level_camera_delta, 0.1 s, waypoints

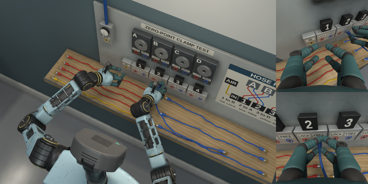R 137 1419 914, 45 42 79, 87 1 -49, 0, tips 19 -3 130, 19 5 132, -19 2 131, -19 -15 131. L -59 1384 957, 67 53 52, 62 0 -79, 16, tips 19 16 131, 19 -16 131, -19 -16 131, -19 17 131. Base. Camera 1559, 2 85 53, 100 -2 0

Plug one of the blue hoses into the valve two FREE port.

R502501503501501500501t500530477i500455456m500457457r500544465 L501501501501499500501t500500501i500499501m500499501r500500500 B500500500
